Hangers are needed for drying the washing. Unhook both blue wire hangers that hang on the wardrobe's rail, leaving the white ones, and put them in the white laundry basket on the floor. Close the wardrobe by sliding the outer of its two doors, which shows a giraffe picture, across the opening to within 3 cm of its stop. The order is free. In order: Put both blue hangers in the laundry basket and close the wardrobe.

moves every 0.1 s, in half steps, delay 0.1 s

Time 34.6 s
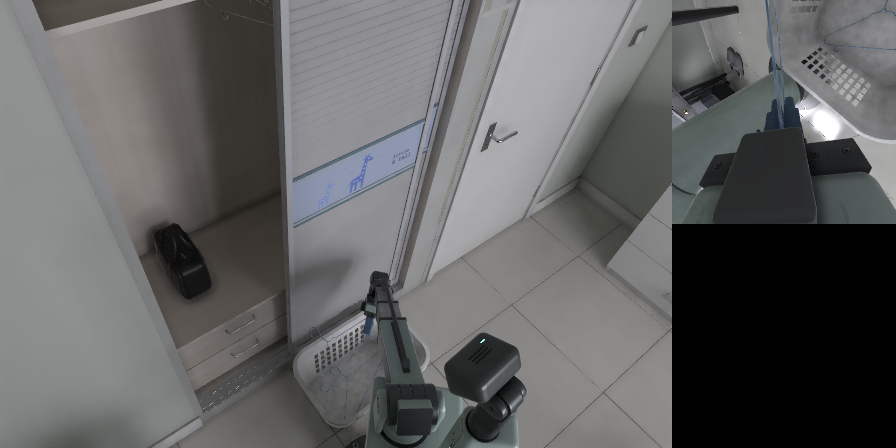C550 R556975498482574435527567569006e567922513

R515552503493502495500
R523582506491504494500
R528598507489504494500
R532608506486504492500
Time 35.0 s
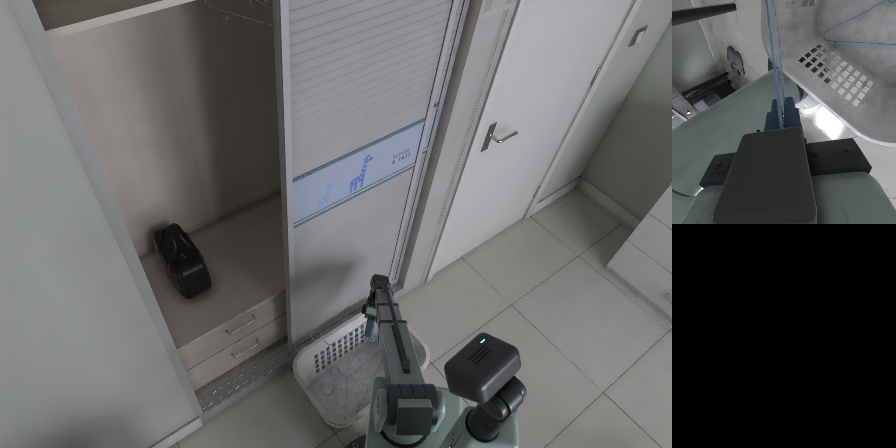C550 R559987499482571432531570565006e570937517

R532610506486504492500
R532610508488504492500
R530608509488504492500
R530608509488506492500
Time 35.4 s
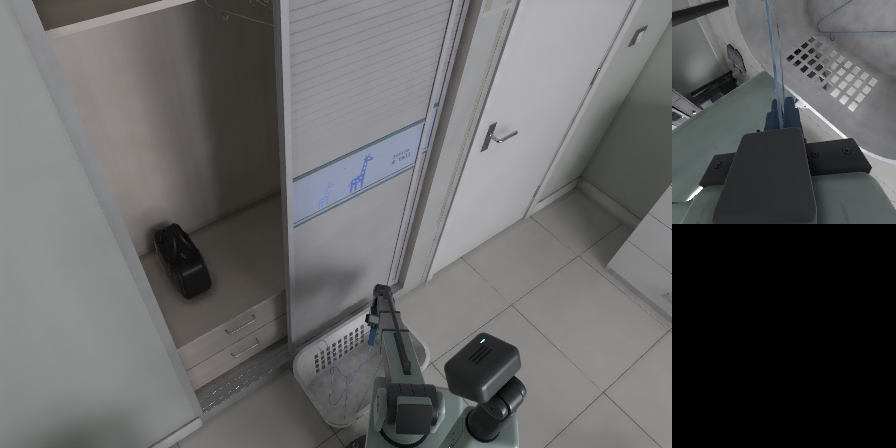C550 R566999500484565426537574557006e575961523

R530608509488506492500
R530608509488506492500
R528608509488504492500
R526598509489504494500
